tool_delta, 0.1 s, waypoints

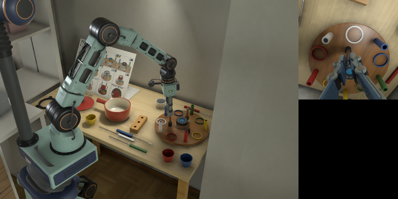R 113 888 1221, 9 100 1, -14 0 99, 11. Base. Camera 997, 1 56 83, 100 -1 0

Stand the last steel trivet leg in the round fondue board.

R495500506500508500489 B500501500
